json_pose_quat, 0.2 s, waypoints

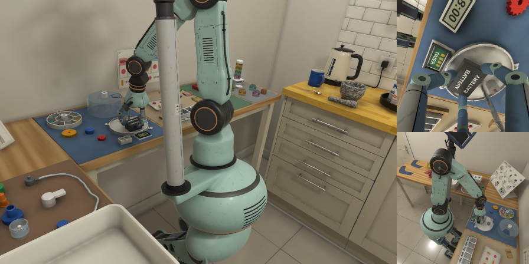R 278 102 40, 13 -2 -99, 99 4 13, 54, tips 0 -20 145, 37 21 146, -36 21 146. Base. Camera -640 677 582, 62 -63 -47, -68 -73 10
{"arm": {"position": [0.278, 0.102, 0.040], "rotation": [0.056, 0.693, 0.718, 0.039], "gripper": 0.054, "thumb": [0.000, -0.020, 0.145], "index": [0.037, 0.021, 0.146], "middle": [-0.036, 0.021, 0.146]}, "base": [0.000, 0.000, 0.000]}

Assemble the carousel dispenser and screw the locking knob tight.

{"arm": {"position": [0.280, 0.102, 0.039], "rotation": [0.046, 0.693, 0.717, 0.052], "gripper": 0.039, "thumb": [0.000, 0.003, 0.133], "index": [-0.006, 0.002, 0.125], "middle": [0.006, 0.002, 0.125]}}
